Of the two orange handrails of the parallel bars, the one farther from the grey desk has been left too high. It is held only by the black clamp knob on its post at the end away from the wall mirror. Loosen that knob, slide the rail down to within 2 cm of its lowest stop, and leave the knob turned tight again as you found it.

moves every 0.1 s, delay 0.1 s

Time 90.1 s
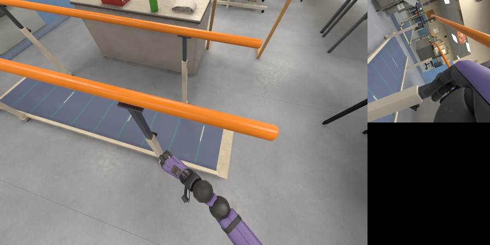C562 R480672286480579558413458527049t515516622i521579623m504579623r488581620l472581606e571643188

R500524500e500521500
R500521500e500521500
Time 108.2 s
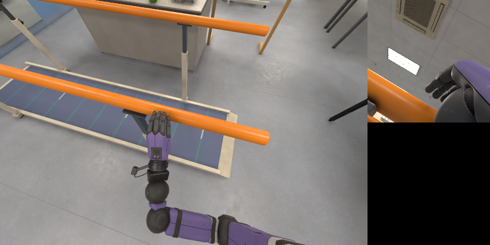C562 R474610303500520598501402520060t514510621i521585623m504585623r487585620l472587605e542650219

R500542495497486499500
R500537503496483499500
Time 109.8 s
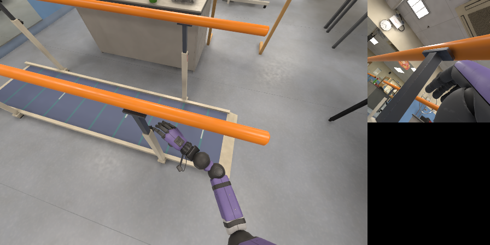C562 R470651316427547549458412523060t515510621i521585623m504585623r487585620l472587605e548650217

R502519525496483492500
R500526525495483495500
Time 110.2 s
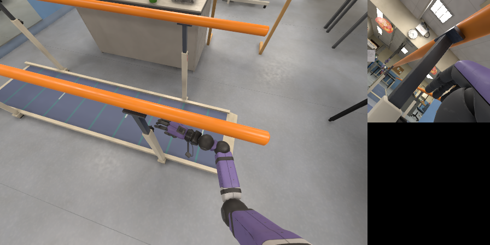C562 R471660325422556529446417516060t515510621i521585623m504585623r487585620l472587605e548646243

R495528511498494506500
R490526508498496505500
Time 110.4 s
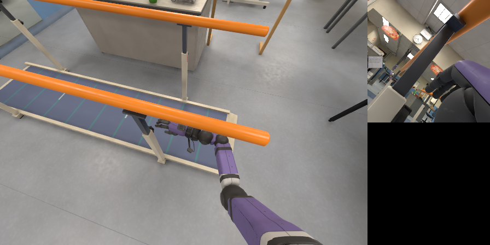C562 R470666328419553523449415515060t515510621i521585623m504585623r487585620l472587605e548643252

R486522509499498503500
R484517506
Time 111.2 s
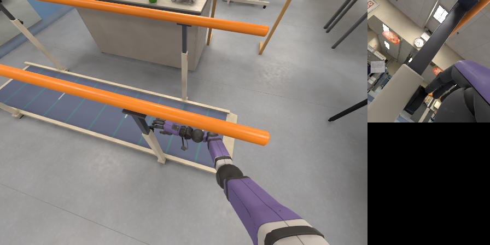C562 R461674332418554520448416515059t515510621i521584623m504585623r487585620l472587605e543639260

R490491503495500489500
R491493503494499486500
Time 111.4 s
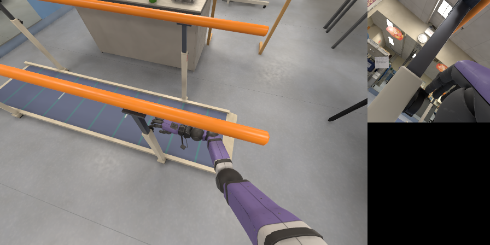C562 R459672332422560518442420517060t515510621i521585623m504585623r487585620l472587605e543641258

R494496502493498484500
R494497503493498483500
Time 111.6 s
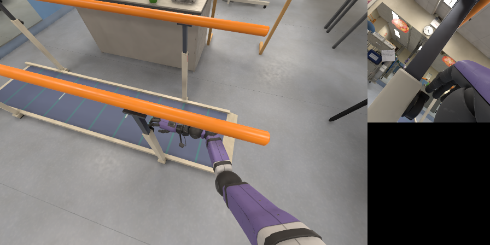C562 R458671332429569514434428520060t515510621i521585623m504585623r487585620l472587605e542641258

R494499503492498482500
R494502503492498482500
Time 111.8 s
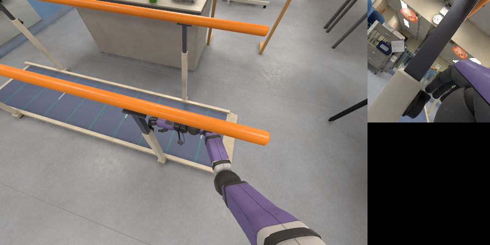C562 R457671333438578509425438522060t515510621i521585623m504585623r487585620l472587605e541640259

R495503503492499482500
R496504502492499482500
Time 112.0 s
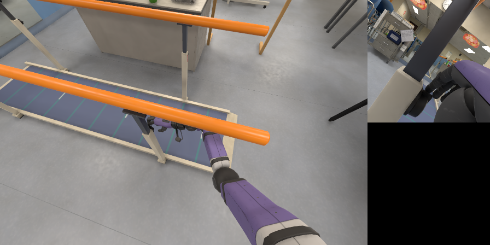C562 R456672333448586504417449524060t515510621i521586623m504585623r487585620l472587605e539638263

R497505501493499483500
R499503500496499489500i500498500
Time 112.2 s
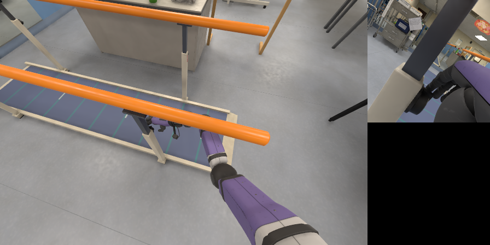C562 R456673333460592499412462527061t515510621i521587623m504585623r487585620l472587605e537635267

R501502499498500496500i500497500
Ri500496500
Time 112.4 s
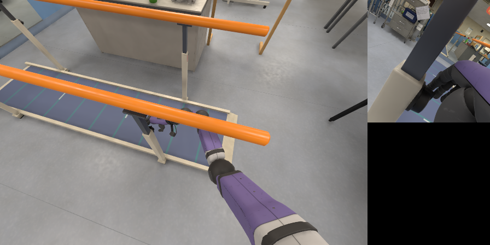C562 R456674333466594497409468527061t515510621i521588622m504585623r487585620l472587605e536635267

R501501499i500495501
R499500500501500501500t500495500i500496501m500505500r500505500l500504499
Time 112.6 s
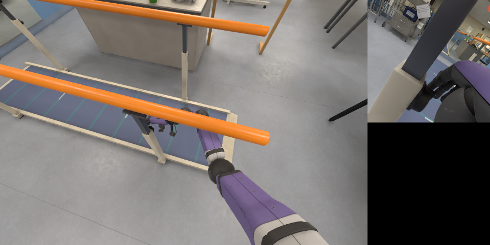C562 R456674333466594496409468528062t515510621i521589622m504585623r487585620l472587605e536634268

R496496501503500507500t500487500i500505499m500513500r500511500l500510496
R493491501505500512500t500480501i500517496m500517500r500517500l500514493
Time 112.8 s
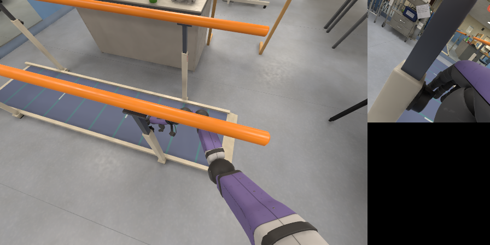C562 R455673333464593497410466527064t514508622i521587623m504587623r487588620l472588605e536635267

R496484502505500511500m500514500
R501478502503500506500t501491500i500511497m500509500
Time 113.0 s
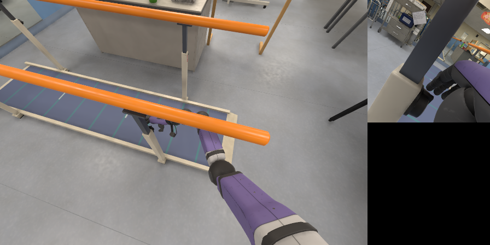C562 R453671334456590500413457526088t514495623i521598621m504599623r487599620l472598600e537636266

R513476501502501503500i500503499r500503500
R524479498502501503500r500503500
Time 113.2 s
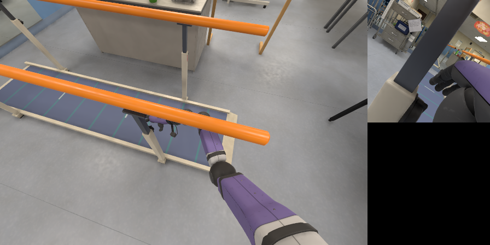C562 R454666334453588502415454525093t515490622i521604619m504604623r487603620l472601599e538636265

R535484494505503506500
R540488493508505509500
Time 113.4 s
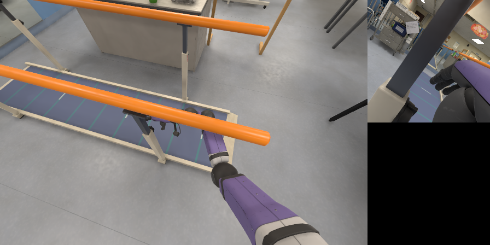C562 R460662334451587505416451525093t515490622i521604619m504605623r487605620l472601598e542639262

R541493492510507511500
R538497492511507512500
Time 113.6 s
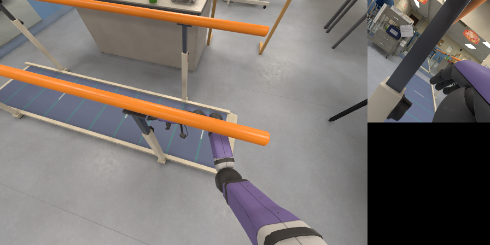C562 R468659333445583513421444525093t515490622i521604619m504605623r487606620l472601598e546642254

R535499493511508512500
R532500494511507512500
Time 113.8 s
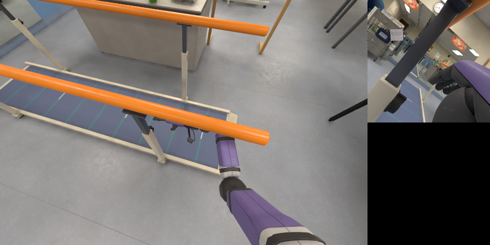C562 R476659332439576522428435524093t515490622i521604619m504605623r487606620l472601598e549645246

R520501496507505508500
R507501499
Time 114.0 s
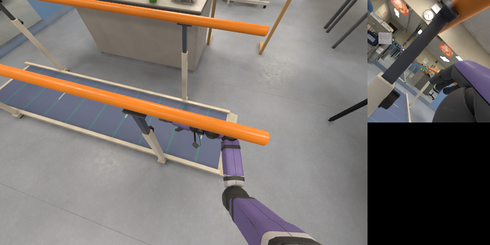C562 R482658331434569530435428523093t515490622i521604619m504605623r487606620l472601598e550647241

hold
hold
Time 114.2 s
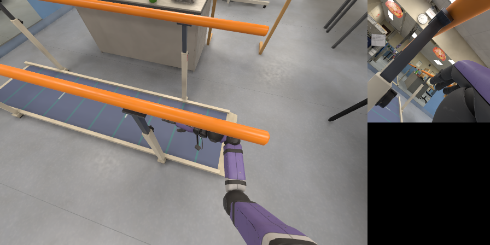C562 R483658331434568532436427523093t515490622i521604619m504605623r487606620l472601598e550647241

hold
hold
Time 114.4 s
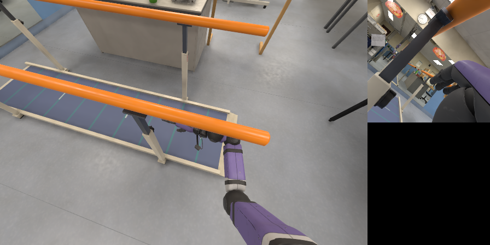C562 R483658331434568531436427523093t515490622i521604619m504605623r487606620l472601598e550647241

R494512496500495506500t500509500i500492502m500492500r500491500l500494503
R488523493500491512500t500512500i500489503m500488500r500488500l500492504
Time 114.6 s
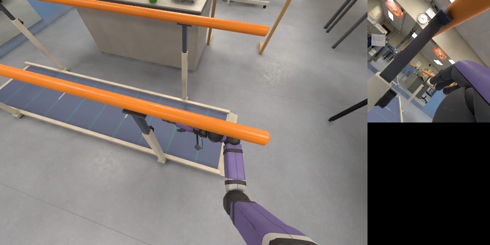C562 R483659331433568531436427523093t515490622i521604619m504605623r487606620l472601599e550647242

R483527494500491513500t500511500m500488500l500492504
R480525496500493511500t500511500i500494502m500488500r500491499l500494503
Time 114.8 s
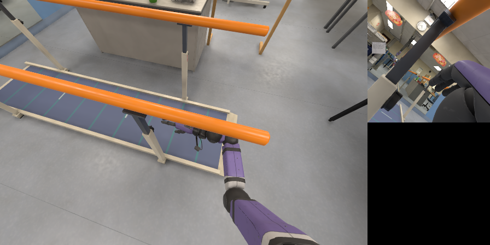C562 R479664329425561526442420518082t515499622i521596621m504596623r487596620l472595602e550645246

R478524499500495508500t500510500i500491502m500495500r500491500l500493503
R478522501499496505500t500503500i500492501m500495500r500496500l500497501
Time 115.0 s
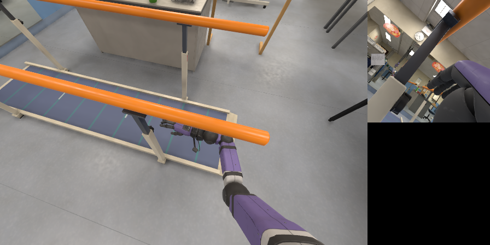C562 R475669328419555522448416516072t515504622i521593622m504590623r487592620l472592603e549643252

R479519503499498503500t500501500m500496500r500495500l501496501
R480516504t499500500
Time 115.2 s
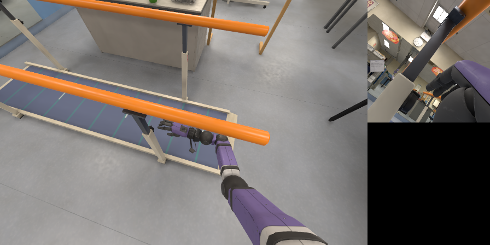C562 R470673328417552520450415515065t515507622i521586623m504588623r487588620l472589604e547641258

R483513503t500502500
R487509503t500503500
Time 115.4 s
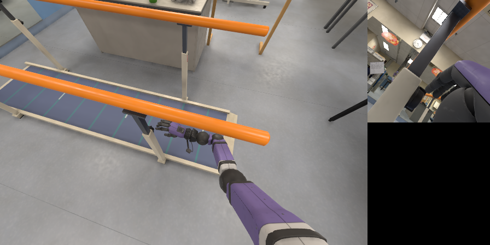C562 R466676329416551520451414515063t515507622i521585623m504586623r487586620l473587605e546639262

R490505503500500499500t500503500i500497501m500498500
R492501503500500498500t500501500i500499500m500500499l500503499
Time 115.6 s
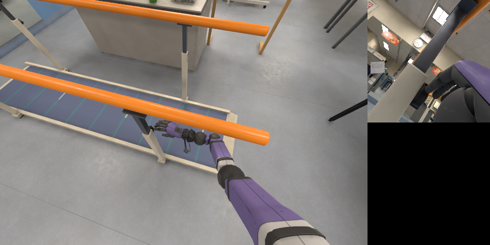C562 R463678329416551520451414515062t515509622i521586623m504585623r487585620l473587605e545637264

R492499501499500495500i500498500m500501500l500498501
R490495501497500492500m500501500
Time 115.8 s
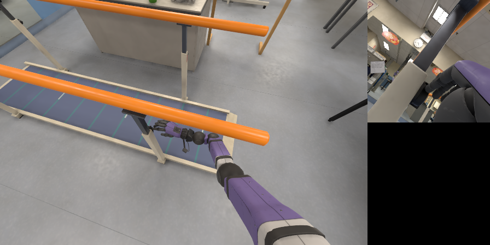C562 R463677330417552520450415515060t515510622i521586623m504584623r487585620l473588604e544638263

R487493501496499489500l500498501
R485492502495499488500i501500499
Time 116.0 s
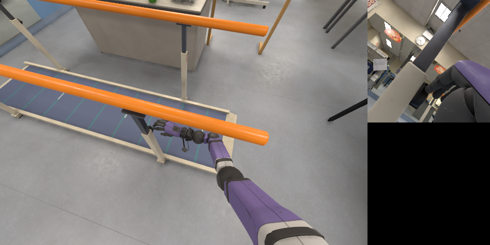C562 R462676330420557518445418516060t515510622i520584623m504585623r487585620l473586605e544640258

R485494503494499485500i501500499l500501500
R484499503493499482500
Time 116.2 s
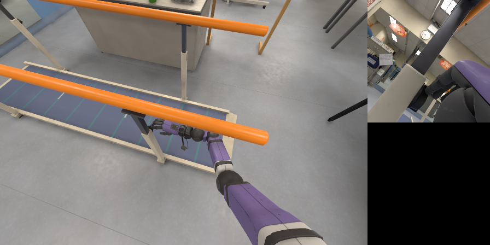C562 R461674330424564516439423518058t515510622i520581624m504585623r487585620l473586605e543641256

R482502503492498480500i501504498
R483506503491498479500i501503499
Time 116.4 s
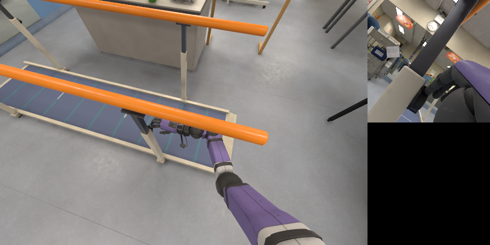C562 R460673331432572512430431521060t515510622i521584622m504585623r487585620l473586605e542641257

R486510501490499479500i501502500
R489512499490499479500i501497501
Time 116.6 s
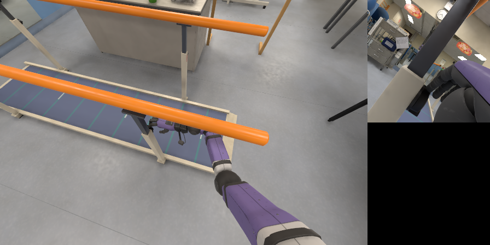C562 R458673332442581507422442523063t515510622i521590621m504585623r487585620l473586605e541639260

R493512498491499479500
R496511498492499480500i501490502
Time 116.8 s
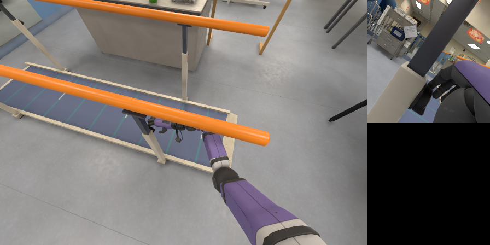C562 R457674332452588501415454526065t515510622i521594621m504585623r487585620l473586605e539637263

R498510496495499486500i500488502
R500508495497500492500i500486502
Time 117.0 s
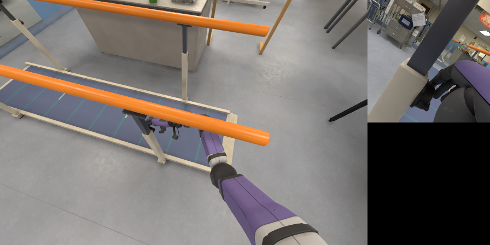C562 R456675332462593497410464527065t515510622i522593621m504585623r487585620l473586605e537636266

Ri500485502
R501510495i499483502
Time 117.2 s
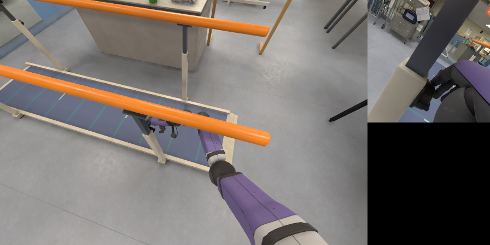C562 R456675332464593497410466528065t515510622i522594621m504585623r487585620l473586605e537636266

R500509495499499498500t500496500i499486502m500505500r500505500l500505498
R497506496501500502500t500487500i499495501m500513500r500513500l500510496
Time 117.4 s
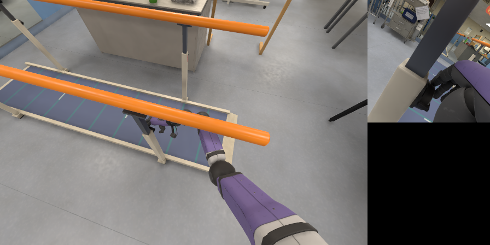C562 R456675333464593497410466527064t515510622i522592622m504585623r487585620l473586605e537636266

R493500498503500507500t500481500i500504499m500517500r500520500l499514494
R495492498503500507500i500508498m500514500l499511495
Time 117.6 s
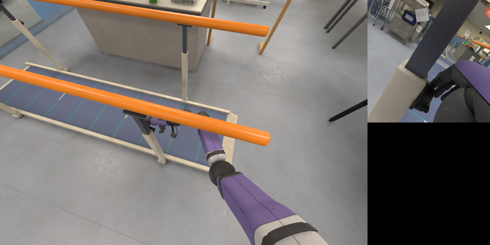C562 R455674333460592498412462527074t515502623i521590623m504593623r487594620l472593603e537636265

R501482500502500504500i500511497m500509500r500508499
R514476502502501502500i500509498
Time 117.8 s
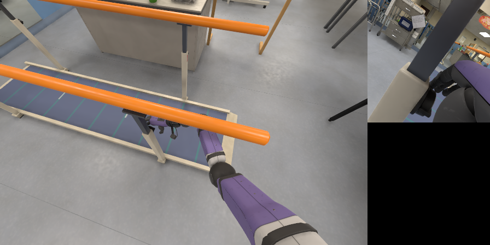C562 R454672332455589500414457526093t515492623i521596621m504602623r487605620l472600599e537637265

R526478499503502502500
R536483494505504506500i500503499
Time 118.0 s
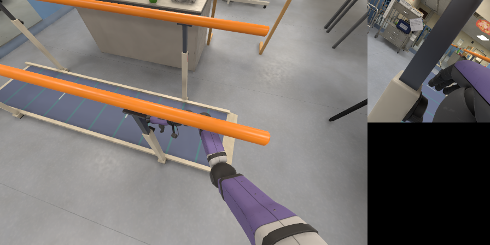C562 R458667333454589502414455526093t515490622i521602620m504605623r487605619l471601599e540638263

R541488492508505509500
R541493492510506511500
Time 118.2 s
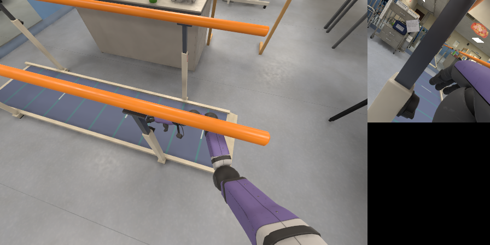C562 R465664332450586507418450527093t515490622i521603619m504605623r487605619l471601599e544641257

R538496492512507513500
R535499493512508513500
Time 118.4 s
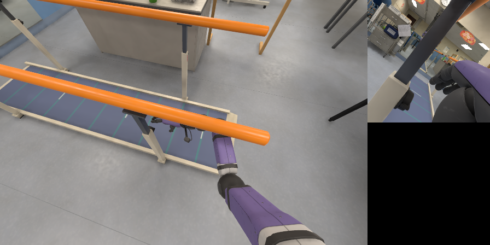C562 R473662331444581516423441526093t515490622i521603619m504605623r487606619l471601599e548645248

R531501493511507512500
R520500496507505508500
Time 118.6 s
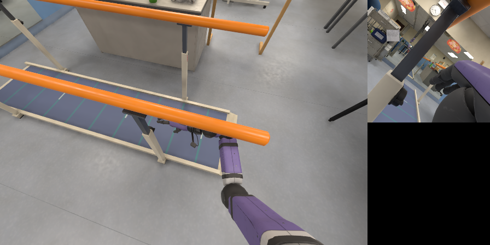C562 R480662329438574526430432525093t515490622i521603619m504605623r487606619l471601599e550647241

hold
hold
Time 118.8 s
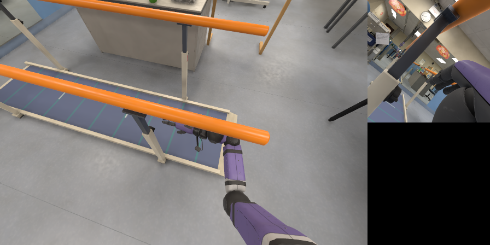C562 R484661329435569531435428524093t515490622i521603619m504605623r487606619l471601599e550647239

hold
hold
